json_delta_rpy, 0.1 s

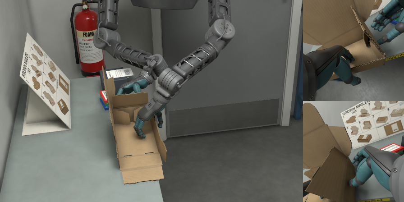R 604 11 885, 81 13 -57, 15 -99 -2, 54, tips 4 10 123, 21 79 125, 4 79 125, -13 80 122. L 673 129 842, -14 5 -99, -61 78 13, 63, tips 15 -8 124, 21 -86 125, 5 -86 124, -13 -85 122. Base. Camera 2157 674 1897, -81 -29 -51, -31 95 -5

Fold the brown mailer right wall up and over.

{"right": {"position": {"x": -0.6, "y": 1.6, "z": 0.5}, "rotation": {"roll": -0.8, "pitch": 0.5, "yaw": -0.7}, "grip": 0.22, "thumb": {"thumb_x": 0.7, "thumb_y": 14.8, "thumb_z": -3.7}, "index": {"index_x": 0.0, "index_y": -8.3, "index_z": -2.1}, "middle": {"middle_x": 0.0, "middle_y": -4.7, "middle_z": -1.0}}, "left": {"grip": 0.69, "middle": {"middle_x": 0.2, "middle_y": 1.0, "middle_z": 0.0}}}
